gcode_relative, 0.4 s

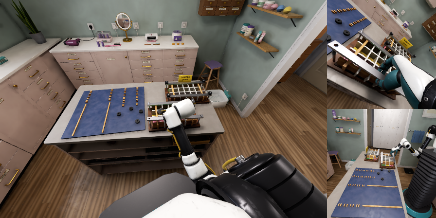R 425 -291 112, 1 -3 -100, 93 -36 2, 17, tips 15 30 125, 24 62 126, 6 62 124, -10 43 56, -22 42 51. Base. Head -26 48. Camera 61 -37 674, 60 -29 -74, -44 -90 0

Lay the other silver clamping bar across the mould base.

G91 G1 X-1.3 Y0.2 Z-2.3 A0.1 B-0.4 C-0.8 S2.2
M100 (thumb) -1.1 0.1 -0.4
M100 (middle) 0.2 1.3 0.4
